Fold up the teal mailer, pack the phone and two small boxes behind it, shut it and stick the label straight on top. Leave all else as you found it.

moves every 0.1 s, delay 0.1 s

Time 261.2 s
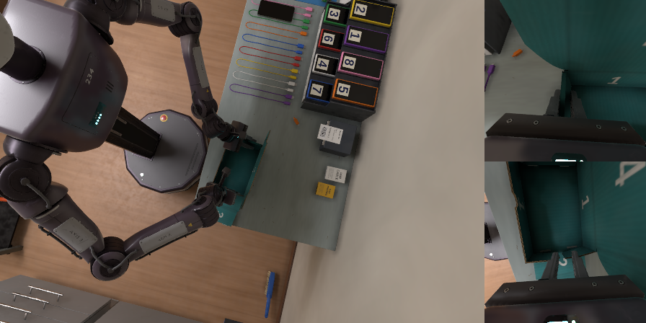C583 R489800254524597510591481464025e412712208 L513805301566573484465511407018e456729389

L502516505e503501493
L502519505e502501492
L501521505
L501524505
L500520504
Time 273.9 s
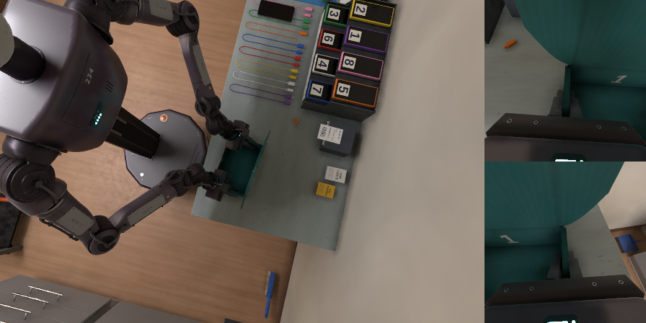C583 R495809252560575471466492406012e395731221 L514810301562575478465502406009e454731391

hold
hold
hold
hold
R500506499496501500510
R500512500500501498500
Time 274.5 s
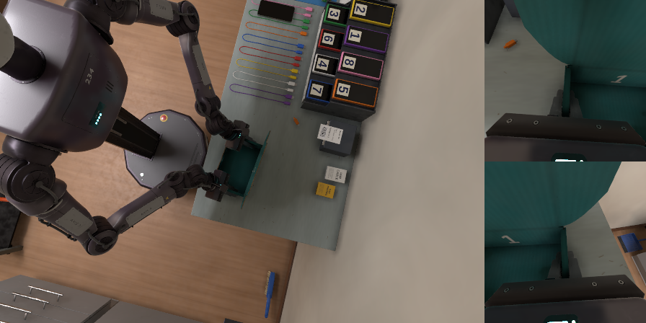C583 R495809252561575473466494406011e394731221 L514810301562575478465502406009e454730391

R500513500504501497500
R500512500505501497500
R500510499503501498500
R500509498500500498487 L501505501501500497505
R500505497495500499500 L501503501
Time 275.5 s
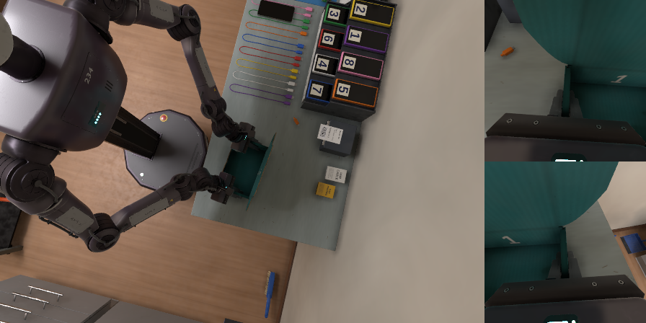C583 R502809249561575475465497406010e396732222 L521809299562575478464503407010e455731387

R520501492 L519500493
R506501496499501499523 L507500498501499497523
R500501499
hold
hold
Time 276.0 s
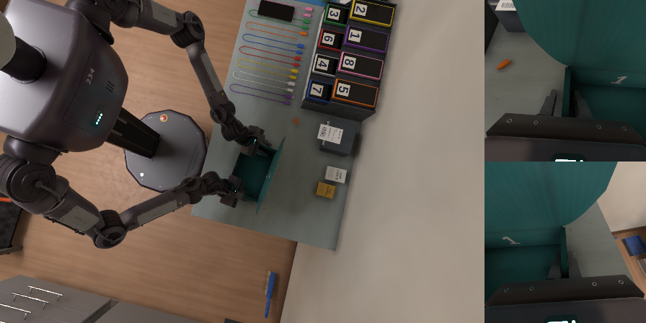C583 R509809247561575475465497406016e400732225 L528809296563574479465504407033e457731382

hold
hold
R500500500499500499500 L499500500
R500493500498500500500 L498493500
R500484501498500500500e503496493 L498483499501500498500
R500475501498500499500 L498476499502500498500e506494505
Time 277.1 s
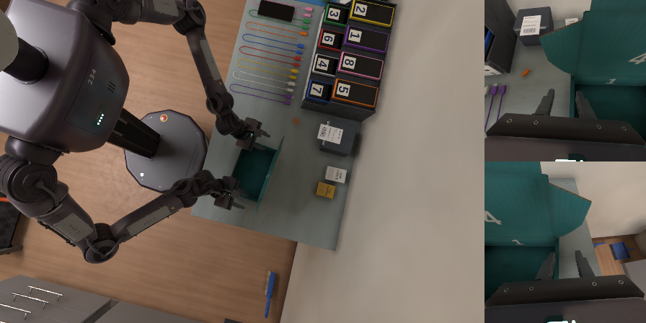C583 R502791243559575471471486405046e396727216 L524792303563576484462512408049e458727391

R447493465499488505500 L473496557501504510500e471489547
R447493465499488505511 L473496557500504510512
R449494465499488506500e462456470 L474497558500504510500
R449495465500489506510e468448472 L475498558500504510512
R449495465500489505500e471442476 L475497558501504511500
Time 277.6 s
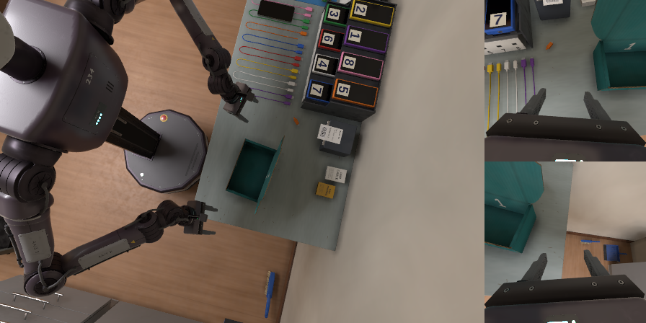C583 R474787224557580482495481402079e370710198 L510789334547586481454506412081e444718417

R448495466500488505511 L474497557501503511509
R447493465499488505500 L475497554500503510500
R448493466499489505508 L477497548500503508506
R453495468499490505500 L481497539501503507500
R459495472500491505506 L486498529501502506500
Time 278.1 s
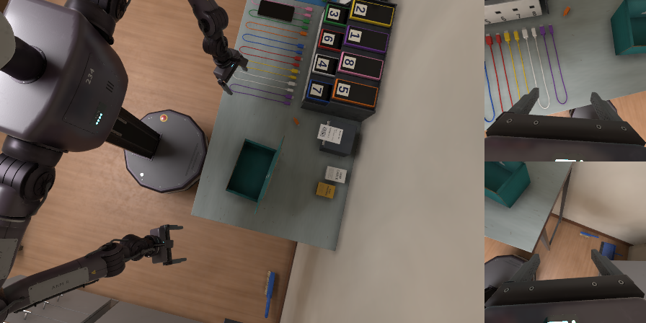C583 R445784205551586493518481404102e358674189 L497787362530593479448498415102e441690435

R465496476500492504500 L493499516500501503500
R471497480499493503500
R483498489
hold
R498500500
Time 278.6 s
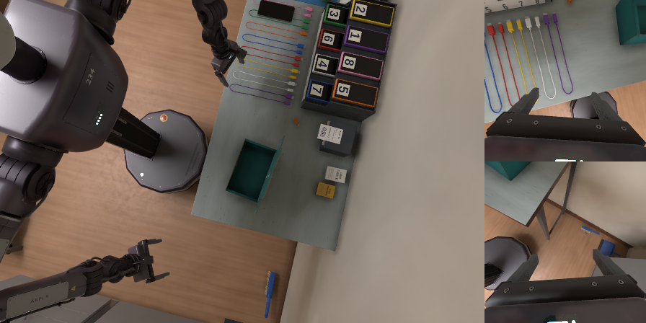C583 R431782195547588498530482406108e359656190 L494787368526594479446496416102e444678437

hold
hold
R499499501
L499500502
L498500503
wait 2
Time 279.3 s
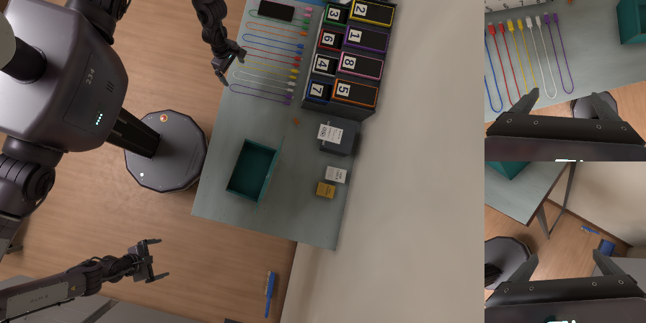C583 R431782195547588498530482406108e359656190 L494787369526594479446496416102e444677437

hold
B502500501
B507501504
L500500501 B515502508
B524503512
B531504515
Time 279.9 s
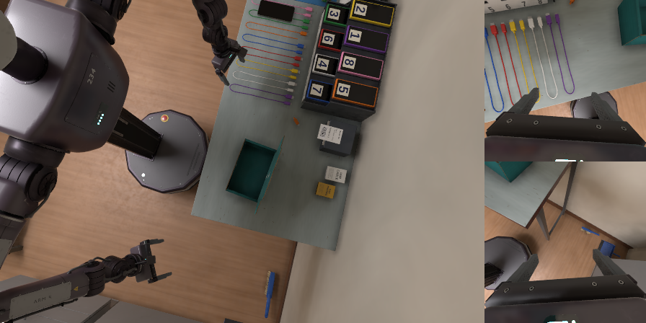C583 R435782195547588499531482407108e364656189 L496786369527594480447497415102e445678437

B538506518
B544507521
B548507524
B550507525
B551508526
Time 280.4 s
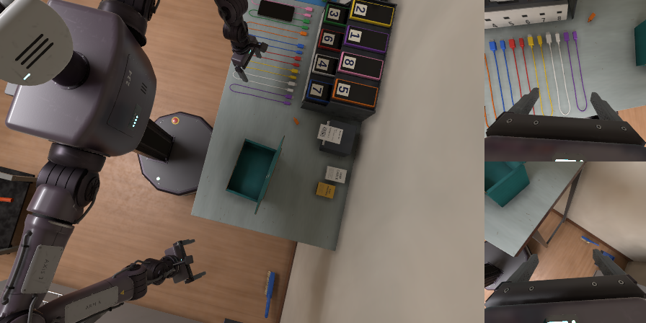C583 R466782195547588502538482409108e395656184 L514787374528594482454496411102e458678437

B552508526
B551507526
B548507524
B545507522
B540506520
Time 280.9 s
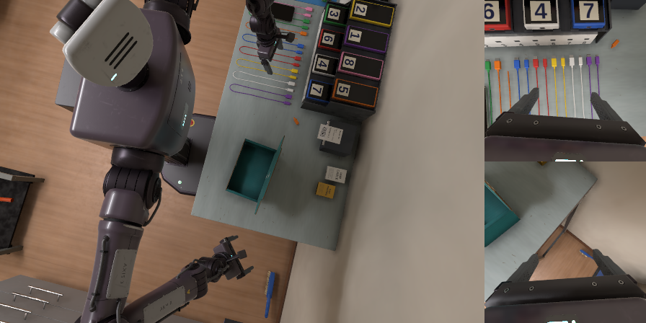C583 R507782199546588507547482414108e437656181 L537787382529594484463496407102e475677440

B533505517
B526504513
B519502509
B511501506
hold
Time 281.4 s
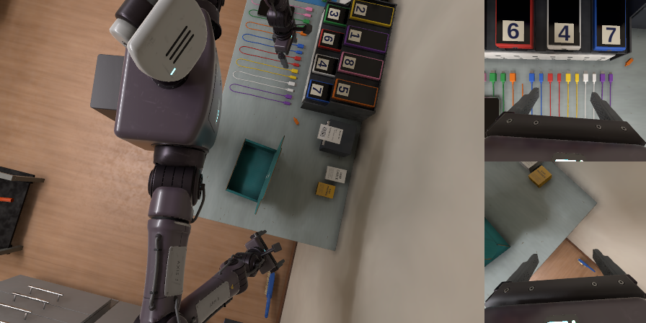C583 R531782204546588509552482417108e462656182 L550787388530594486468496405102e485676442

hold
hold
hold
hold
hold
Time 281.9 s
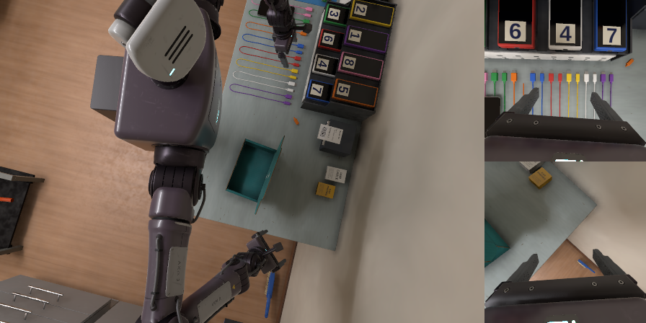C583 R531782204546588510552482417108e463656182 L550787389531594486469496405102e485677442

hold
hold
hold
hold
R509502512499496500500 L496502515501499501500
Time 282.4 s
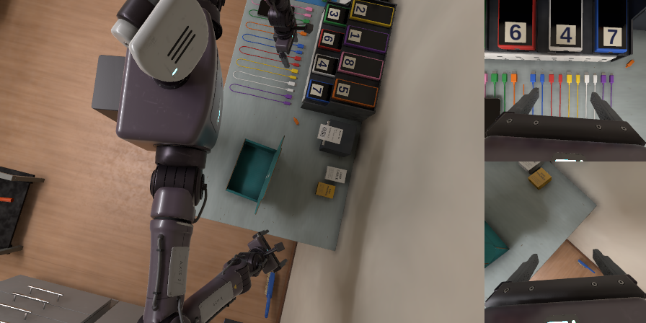C583 R532782204546588510552482417108e463656182 L550787389530594486469496405102e485677442

R521505525498492500500 L494506530502499503500
R530508535497490500500 L491509543502499505500
R535509541495488500500 L490511553503498506500
R537509545495486499500 L489512557504497506500
R537509545496486499500 L487511557504497506500
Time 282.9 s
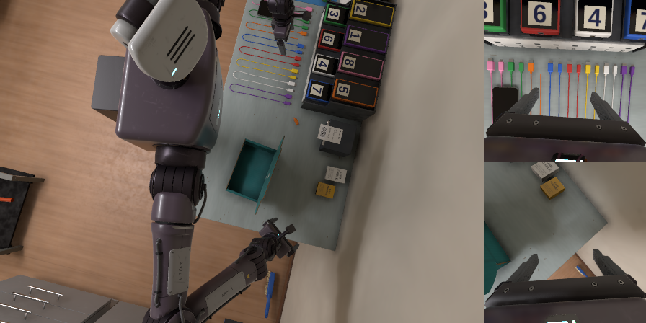C583 R544786218544589512564478427108e463675181 L547791406524597491471498404102e488667442

R537510545496486500500 L487511557504498506500
R537510545496486500500 L488511556504498506500
R537510545498486500500 L488511554504498506500
R538510545500486500500 L489510551503498506500
R538510545502486501500e544530531 L490507540503498505500
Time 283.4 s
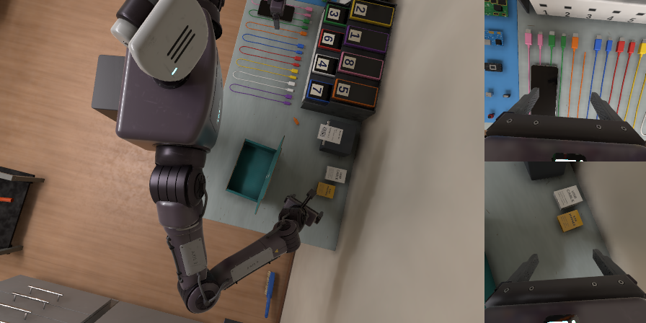C583 R566792243541590518581473448108e476707191 L541797438513599498476502403102e488666442

R537510545503486501500e546522533 L492505527502498503500
R537510543504486501500 L496502513
R534509539505486502500 L498499503501500500500
R527507531505489501500
R519504521504493500500
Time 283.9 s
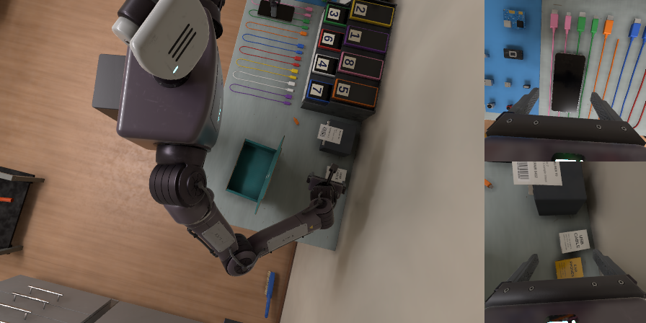C583 R587798268531589533593478471108e500719210 L538800451508600501478503403102e487671442

R508502510502496500500
hold
hold
R498499498500501500500
hold
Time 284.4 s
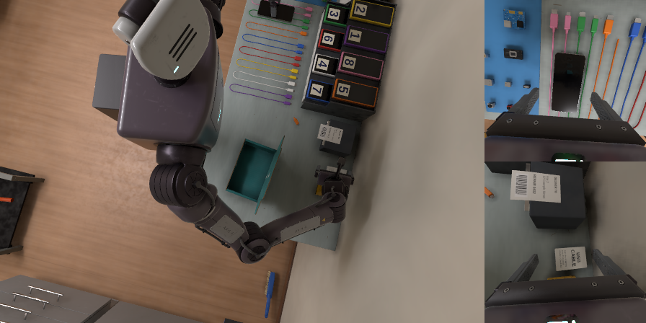C583 R592799274528588539595479478108e506719216 L538800451508600502478503403102e487671442

hold
hold
R499500499 L499498498
R499500498 L499497497
hold
L499498499
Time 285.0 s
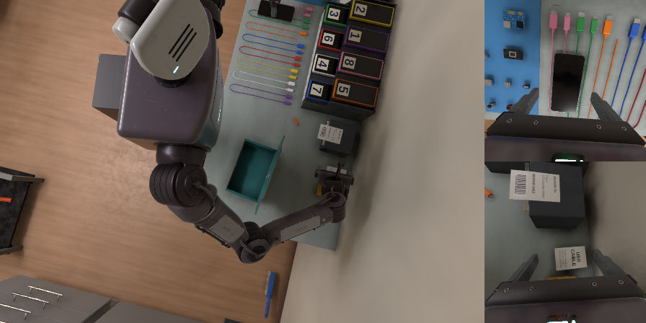C583 R592799274528588538595480477108e506719216 L538800450508600501478503403102e487670442

hold
hold
R501505499501500504500 L502513498499501500480
R503511499502500508500 L504527496498502500500
R506517501503500510500 L501530496498501501500
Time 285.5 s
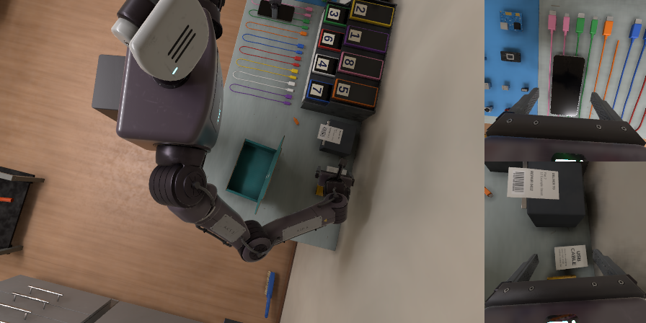C583 R593801273524589539596484477108e508719218 L539804450508600500477502403102e485675442

R506521501503500511500 L501524498
R502521500501500507500 L499513498500501500500
R499517498500500502500
R497510497 L497498499
R498502498500500500500
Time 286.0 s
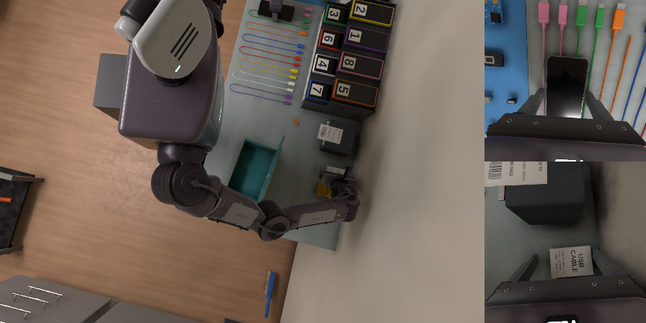C583 R595812274513590542597497477108e519717231 L540813449507600499475500403082e482690440

hold
R499499500500500500469 L500499499500500500487
R499499499 L500499499
hold
hold
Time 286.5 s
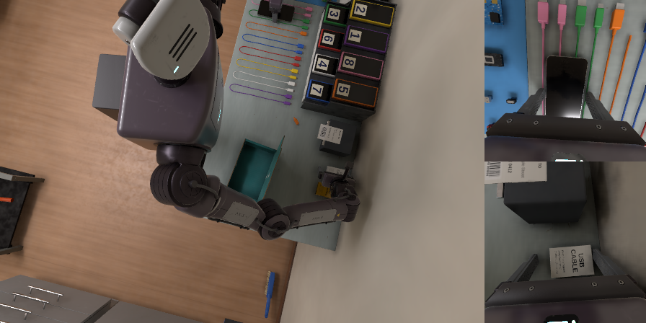C583 R595812274513590542597497477108e520717233 L540813449507600499475500403075e482691440

hold
hold
L498498499500500500494
hold
R498499500500500500497
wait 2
R498499499
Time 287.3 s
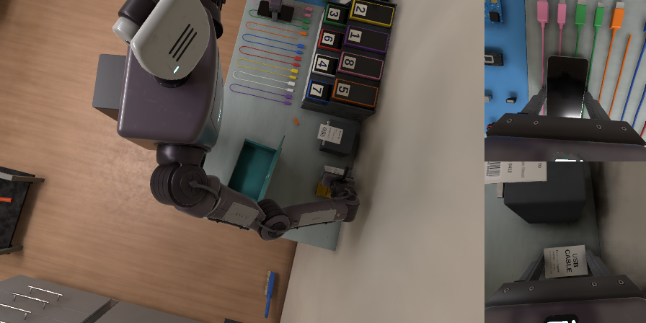C583 R595812274513590542597497477079e520717232 L540813449507600499475500403074e482691440

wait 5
R498498500 L498498499
hold
R498499499
R498499499
R497497500500500499500 L499496499
R495489500499500496500 L499485498
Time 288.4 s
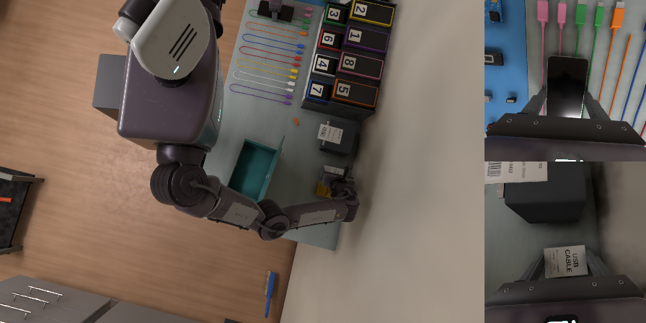C583 R595811274513590542597497477079e520717232 L540813449507600499475500403074e482690440

R492479499498500492500e473512474 L498474496500501500500
R485473491498501490500e464512466 L497468485500506499500
R475471480498501490500 L496468467500513499500
R467474471498501493500 L495473452499519499500
R462483464498501497500 L495481443498522499500
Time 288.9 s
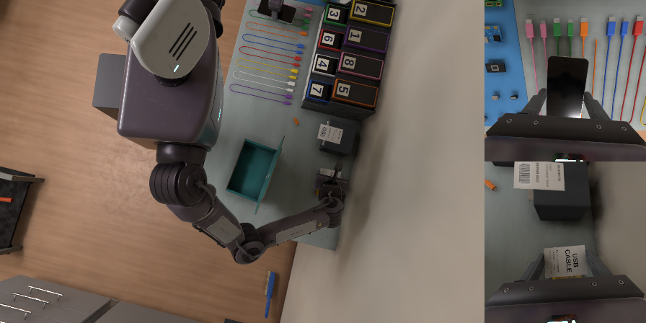C583 R587799268527589538595481476079e503721215 L539799439508600497462501408074e486673442

R461491460499502500500 L495487439498524499500
R461493458 L496489439498525498500
R461492458499501500500 L496489440498524498500
R460492458499502500500 L495488440498524498500
R459493458499502501500 L494488439498525499500
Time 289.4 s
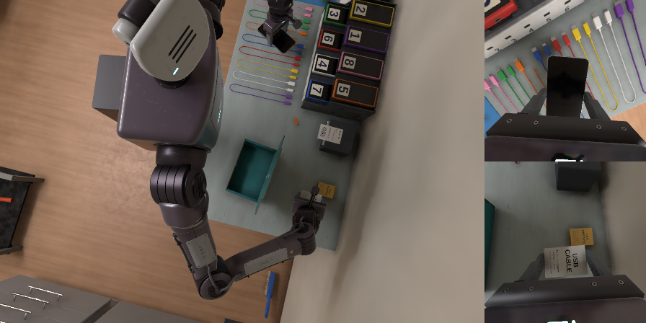C583 R565794246529589534594480474079e481712196 L538793406508599491425500434074e487670442

R459493457499502501500 L495489439498525499500
R460493457499502501500 L496489439498524498500
R461493457499502501500 L496489439498524498500
R459493460 L495489439498525499500
R456493465500502500500 L495489439498525499500e523547473
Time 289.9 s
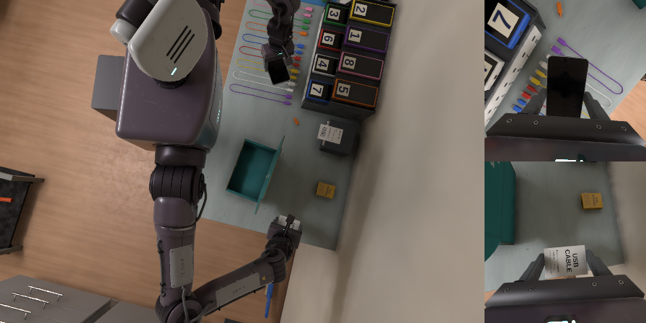C583 R543790222529591531593481470079e465688183 L535787372504599484403501476074e483696438

R451495474500502501500 L495489439498524499500e537533473
R446497488500502501500 L495489440498524498500e548521472
R444499502501502501500 L494490441498523498500e552513470
R445501515503502501500 L491492442498520499500e552508466
R447502522503501501500 L487496442498515499500e550503462
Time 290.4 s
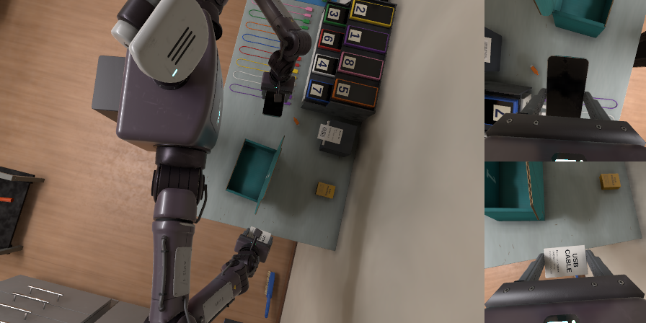C583 R515789215528591531593483466079e466657181 L533782338499598480403503522074e504713422

R449503524503501500500 L483500443498509499500e546500460
R455502521502501500500 L479504443498505499500e543497456
R466501517502501501500 L477507445498502499500e539495452
R478501511 L476507446498500499500e527502449
R490501506 L475508447498500499500e513513447
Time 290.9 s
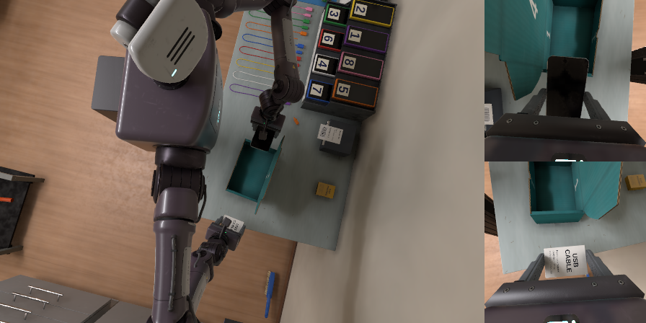C583 R492790225527590535592486464079e467655182 L523784306498597478406506535074e529713398

L475508447498500499500e503517447
L476507448497499499500e498515448
L479505454
L484504465498500499500
L489502479
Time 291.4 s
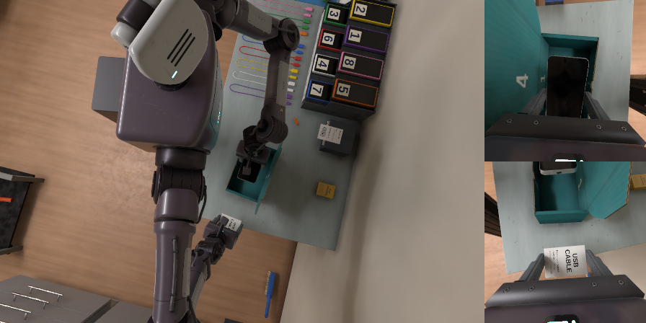C583 R491791225527590535592486464079e467655182 L511788278500597475406509534074e531720370

L495500492
hold
hold
L499499502
hold
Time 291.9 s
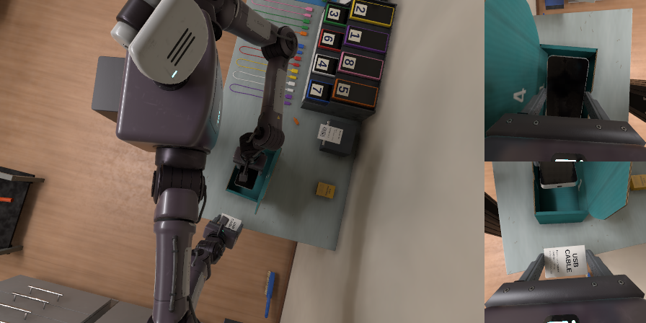C583 R491790226527590535592486464079e467655182 L509789274500596474406510534074e530721364

hold
R499499502 L499500502
R499500503 L499500503
L499500503
R499499501
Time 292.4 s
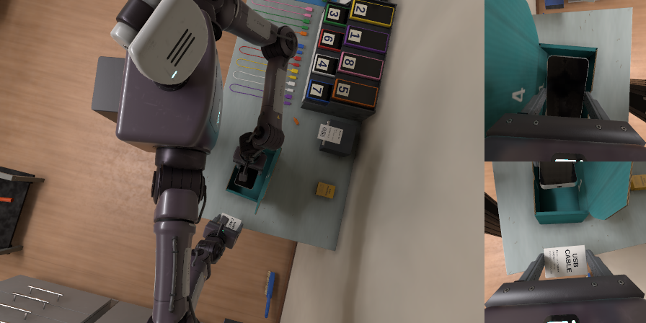C583 R491791226527589535592486464079e467655182 L509789274500596474406510534074e530722365

hold
hold
L500507501502500499500
L500519501505500499500
L501531500508500499500
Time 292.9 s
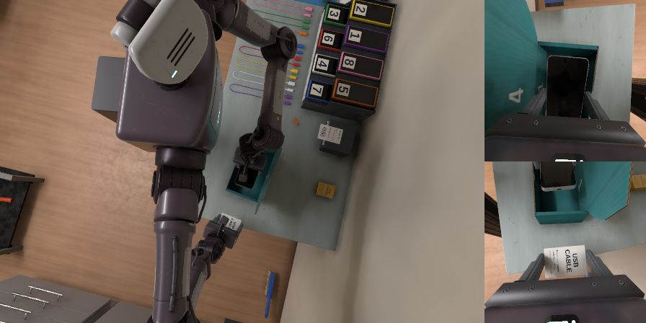C583 R491791226527590535592486464079e467655182 L509792274501597476406509534074e530722364

L501539500509500499500
L501536500509500499500
L501528500507500499510
L500517501504500500507
hold
